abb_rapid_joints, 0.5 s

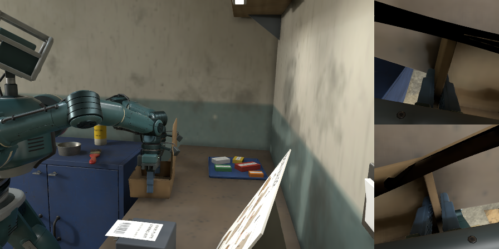R joints 110 4 -118 77 -67 78 -115, 491 -20 934, 0 -15 -99, -2 -99 15, 14. L joints 97 41 -98 94 -86 85 -129, 494 192 930, 1 0 -100, -4 -100 0, 8. Torso joints 359. Base. Camera 617 -1068 1352, -1 98 -18, 100 1 3
T_ROB_R: MoveAbsJ [109.7,4.2,-118.0,76.6,-67.2,78.5,-115.0], vmax, fine, tool0;
T_ROB_R: g_MoveTo 14.2;
T_ROB_L: MoveAbsJ [96.5,40.9,-98.4,94.1,-85.8,85.3,-129.3], vmax, fine, tool0;
T_ROB_L: g_MoveTo 8.4;
Set_torso [358.8];
Set_base [0.0,0.0,0.0];

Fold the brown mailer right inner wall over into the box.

T_ROB_R: MoveAbsJ [108.9,9.5,-117.3,80.6,-66.5,71.7,-116.4], vmax, fine, tool0;
T_ROB_R: g_MoveTo 5.6;
T_ROB_L: MoveAbsJ [96.0,41.0,-98.6,94.3,-86.0,84.6,-129.8], vmax, fine, tool0;
T_ROB_L: g_MoveTo 5.4;
Set_torso [357.6];
